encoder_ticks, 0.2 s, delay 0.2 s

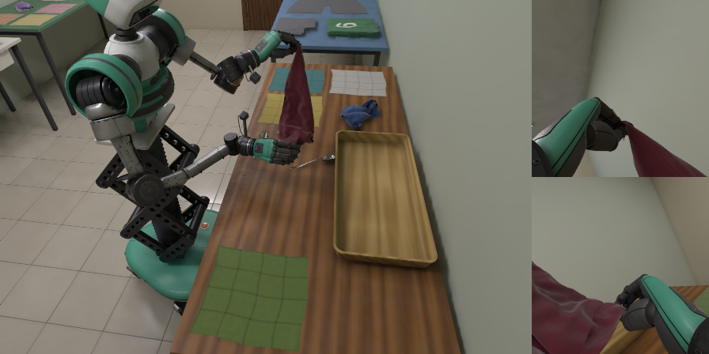R joints 20 22 -50 102 111 66 -37, 559 -83 968, 93 26 -25, 36 -78 51, 0, tips 15 45 122, 20 55 125, 4 53 123, -13 50 122, -28 52 109. L joints 54 11 -55 111 120 100 -129, 538 100 1226, 74 55 -38, -31 -22 -92, 0, tips 18 -51 120, 16 -61 126, 5 -48 122, -13 -49 122, -27 -51 110. Torso joints 294. Base. Camera 626 -1031 1680, -13 74 -66, 99 15 -3
2272,2299,1474,3213,3316,2803,1629,0,15,45,122,20,55,125,4,53,123,-13,50,122,-28,52,109,2657,2169,1427,3313,3414,3190,581,0,18,-51,120,16,-61,126,5,-48,122,-13,-49,122,-27,-51,110,294,0,0,2048

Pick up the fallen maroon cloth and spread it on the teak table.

2273,2399,1489,3298,3348,2766,1503,0,18,65,112,20,41,119,4,49,121,-13,50,122,-28,53,109,2588,2289,1469,3430,3501,3090,624,0,19,-70,109,19,-38,117,4,-45,121,-13,-49,122,-27,-51,110,294,0,0,2048
